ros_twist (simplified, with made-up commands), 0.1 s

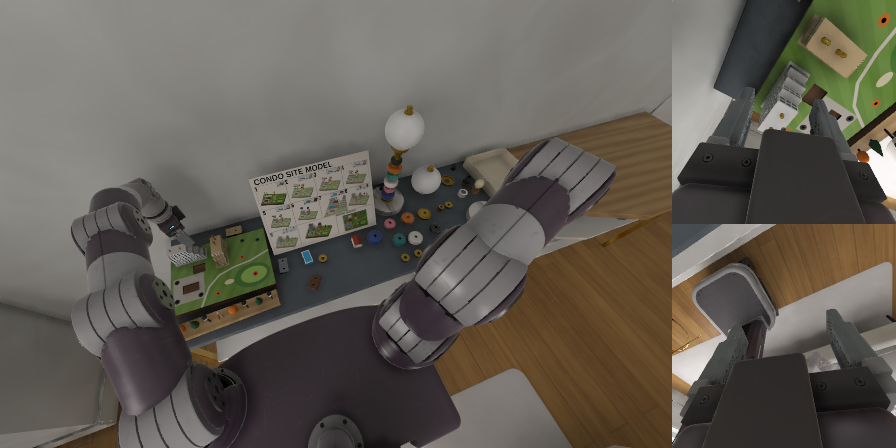R 139 -389 139, 1 -1 -100, -26 -97 1, 94. L 599 303 140, 2 -5 -100, -93 -38 0, 66. Base. Camera 8 -24 874, 52 -19 -83, -34 -94 0

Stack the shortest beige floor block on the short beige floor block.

right_twist: {linear: {x: 0.004, y: 0.000, z: -0.001}, angular: {x: 0.00, y: 0.00, z: 0.00}}
right_gripper: {position: 0.094}
left_twist: {linear: {x: 0.077, y: -0.183, z: -0.024}, angular: {x: -0.16, y: -0.15, z: 1.61}}
left_gripper: {position: 0.066}
cmd_vel: {linear: {x: 0.000, y: 0.000}, angular: {z: 0.00}}
